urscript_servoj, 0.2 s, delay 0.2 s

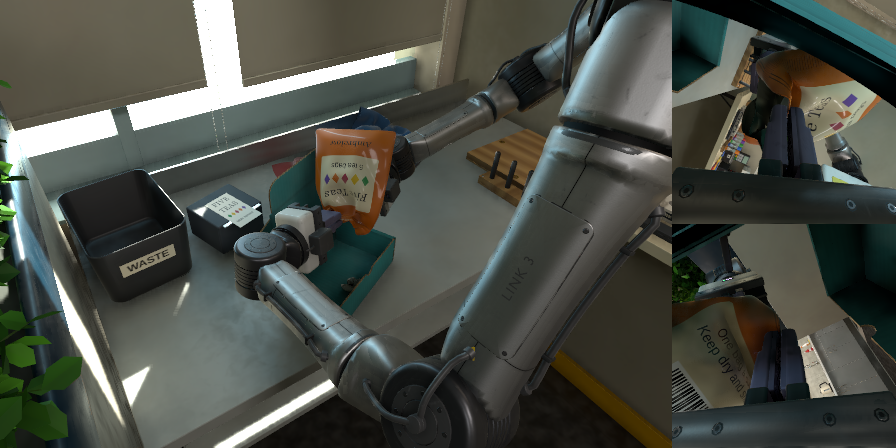R joints 32 21 -75 79 138 -36 -4, 394 78 149, -9 98 -16, -23 -18 -96, 2. L joints 3 30 -19 92 110 -72 13, 398 160 188, 1 -98 -17, 25 -16 95, 2. Torso joints 541. Camera 46 661 683, 43 -64 -64, -83 -56 1
servoj([0.5619, 0.3722, -1.3149, 1.3842, 2.4047, -0.6277, -0.0639]) # right
rq_move(250) # right
servoj([0.0447, 0.5191, -0.3229, 1.6122, 1.9212, -1.2514, 0.2213]) # left
rq_move(251) # left
set_torso([0.541])

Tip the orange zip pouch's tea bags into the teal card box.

servoj([0.6671, 0.4487, -1.4078, 1.5706, 2.4183, -0.5102, 0.1224]) # right
rq_move(255) # right
servoj([0.0500, 0.4823, -0.3428, 1.4772, 1.9354, -1.2881, 0.1632]) # left
rq_move(255) # left
